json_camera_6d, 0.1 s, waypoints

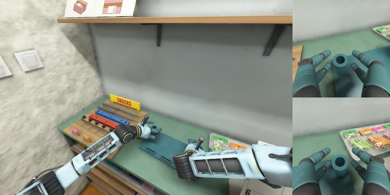R 269 252 591, 62 8 78, 71 37 -60, 50, tips 19 -33 131, 19 33 131, -19 34 131, -19 -33 131. L 49 180 696, 68 9 73, 64 40 -65, 50, tips 19 34 131, 19 -33 131, -19 -33 131, -19 33 131. Base. Head 20 32. Camera 586, 0 -85 -53
{"right": {"position": [0.269, 0.252, 0.591], "rotation": [0.333, -0.927, -0.173, 0.712, 0.367, -0.598], "gripper": 0.050, "thumb": [0.019, -0.033, 0.131], "index": [0.019, 0.033, 0.131], "middle": [-0.019, 0.034, 0.131], "ring": [-0.019, -0.033, 0.131]}, "left": {"position": [0.049, 0.180, 0.696], "rotation": [0.355, -0.910, -0.213, 0.644, 0.403, -0.650], "gripper": 0.050, "thumb": [0.019, 0.034, 0.131], "index": [0.019, -0.033, 0.131], "middle": [-0.019, -0.033, 0.131], "ring": [-0.019, 0.033, 0.131]}, "base": [0.000, 0.000, 0.000], "head": [0.348, 0.558]}

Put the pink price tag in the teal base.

{"right": {"position": [0.249, 0.245, 0.563], "rotation": [0.327, -0.930, -0.169, 0.725, 0.362, -0.587], "gripper": 0.051, "thumb": [0.019, -0.033, 0.131], "index": [0.019, 0.033, 0.131], "middle": [-0.019, 0.034, 0.131], "ring": [-0.019, -0.034, 0.131]}, "left": {"position": [0.029, 0.183, 0.673], "rotation": [0.358, -0.910, -0.208, 0.645, 0.402, -0.650], "gripper": 0.050, "thumb": [0.019, 0.033, 0.131], "index": [0.019, -0.033, 0.131], "middle": [-0.019, -0.033, 0.131], "ring": [-0.019, 0.034, 0.131]}, "base": [0.000, 0.000, 0.000], "head": [0.346, 0.559]}
